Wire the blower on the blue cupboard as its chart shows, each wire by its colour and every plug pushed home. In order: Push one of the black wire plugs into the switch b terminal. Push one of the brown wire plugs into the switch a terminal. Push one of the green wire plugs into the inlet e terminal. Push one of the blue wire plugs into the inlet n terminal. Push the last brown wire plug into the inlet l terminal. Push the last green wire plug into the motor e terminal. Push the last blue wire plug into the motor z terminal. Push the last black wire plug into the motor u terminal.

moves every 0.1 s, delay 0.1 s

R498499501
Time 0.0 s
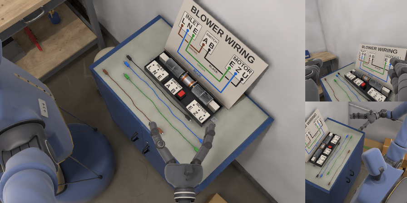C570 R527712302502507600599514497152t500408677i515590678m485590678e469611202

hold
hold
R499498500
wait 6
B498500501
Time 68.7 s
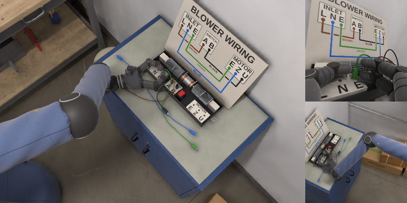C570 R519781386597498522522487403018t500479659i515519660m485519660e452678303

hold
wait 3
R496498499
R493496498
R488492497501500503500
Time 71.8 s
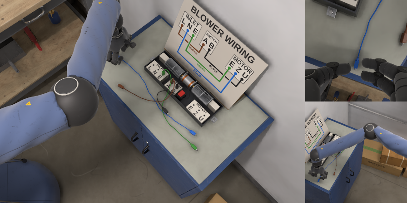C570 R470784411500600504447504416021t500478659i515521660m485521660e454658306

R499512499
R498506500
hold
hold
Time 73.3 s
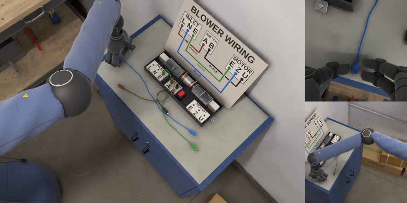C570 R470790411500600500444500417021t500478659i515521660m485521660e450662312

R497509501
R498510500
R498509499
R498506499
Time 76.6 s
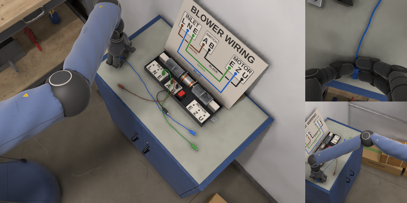C570 R470795412500600500445500417005t500484658i515509659m485514659e449666313

R499489499500499499500
R500481499501498498500t500503499i500497499m500497499
R501473497504497495500
R503467494506495492500
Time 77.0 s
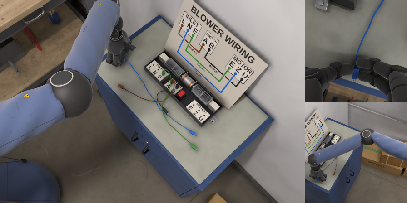C570 R470791412502600501446502416005t500485658i515509660m485514660e450663312

R507464491509492488500
R509467489511490484500
R511474487511489480500
R511482486510489478500t500504498i500496498m500496498e517484466
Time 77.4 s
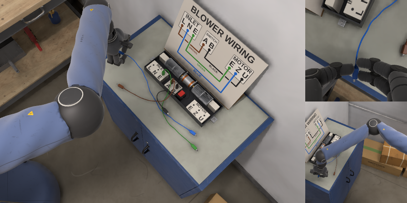C570 R474777408521597516459523412005t500484658i515509660m485514660e460653297

R512490486509489476500
R514494485508489474500t500505498
R515497484506489473500i500496498
R516497483504490472500m500496498
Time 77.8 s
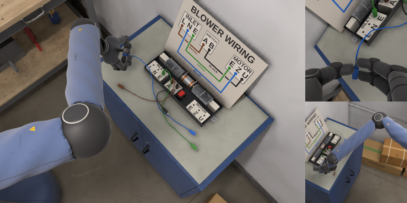C570 R480773402548582531485543411004t500485658i515509660m485514660e465647285

R517497484502492471500m500495498
R518497486500494470500e498509506
R520497488497496469500e495518511
R521497490495498469500e490518522
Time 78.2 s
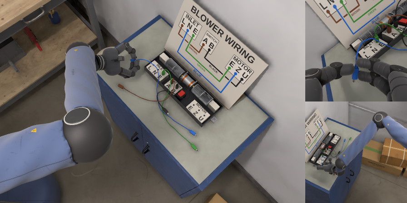C570 R489772396573557538513544411004t500485658i515509660m485514660e466648282

R523498493493500469500e487522530
R524497496491501470500e485527530
R525498496489504471500e483540526
R524499496489506472500e483547524
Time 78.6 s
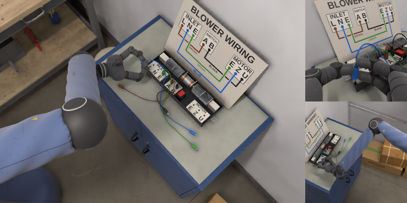C570 R500770393590527534528524407004t500485658i515509660m485514660e462656291

R522503497490506475500e482545521
R519508498491506480500e481541521
R516512500493505486500e481532521
R511514502496504491500e482526521
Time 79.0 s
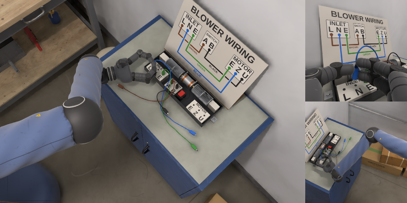C570 R510772391597502525525501403004t500485658i515509660m485514660e456672298

R507511502498502495500
R504507501498501497500
R501503500499501499500t500504498m500496498
Rt500503499i500497499m500497499
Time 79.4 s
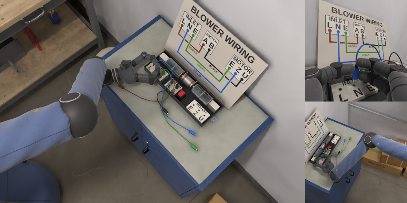C570 R513776392597496522522496403004t500485658i515509660m485514660e452679303

hold
hold
Rm500496498
hold
hold
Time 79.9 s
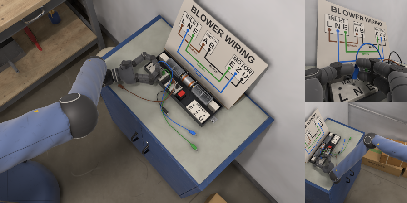C570 R513776392598496522521496402004t500485658i515509660m485514660e451680304

R499501500497500499500
R500503501495500499500
R499504501
R499503500
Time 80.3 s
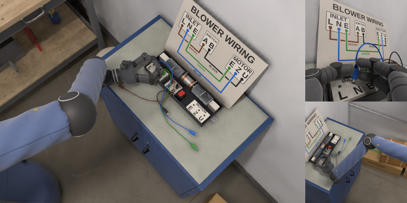C570 R514778392598496522522492403004t500485658i515509661m485514660e451680305

R498503500
R498502500
hold
Rt500504498i500496498
